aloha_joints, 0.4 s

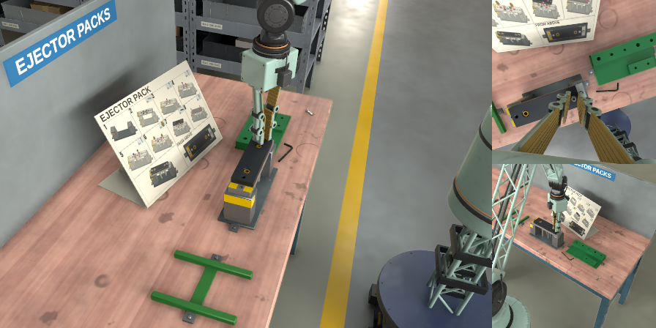R joints 75 42 105 0 33 43, 228 -736 153, 0 0 -100, -88 47 0, 19. Torso joints 234. Camera 1184 -546 821, -76 -18 -63, -28 96 6
[1.307, 0.725, 1.833, -0.007, 0.583, 0.755, 0.11, 0.234]

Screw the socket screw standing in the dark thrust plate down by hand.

[1.307, 0.724, 1.835, -0.004, 0.580, 0.054, 0.11, 0.234]
